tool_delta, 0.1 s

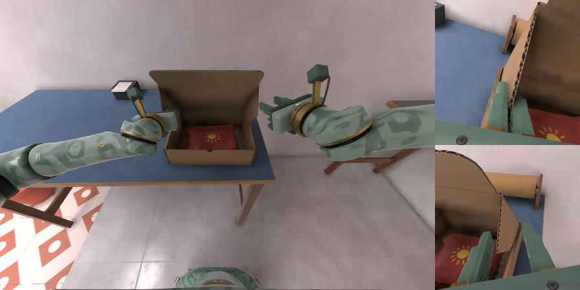R 150 232 360, -26 32 91, 92 -19 33, 37. L -175 301 414, -3 35 94, 100 -6 5, 3. Base. Head 0 49. Camera 1293, 0 75 66, 100 0 0

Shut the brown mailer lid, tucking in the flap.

R509508496513503485500 L498500502500498499498 B500500500
